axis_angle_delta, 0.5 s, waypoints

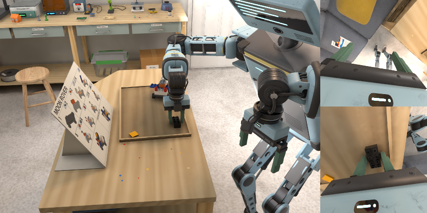R 439 -246 847, 0 0 -100, -93 36 0, 41. L 497 283 1080, 0 0 -100, 0 -100 0, 110. Camera 1013 703 1628, -39 -75 -54, -88 47 -2

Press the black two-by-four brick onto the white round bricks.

right position: 0.0 0.0 0.6; gripper: 2.1
left position: 0.0 0.0 0.0; rotation: 0.07 0.09 0.99 0.1
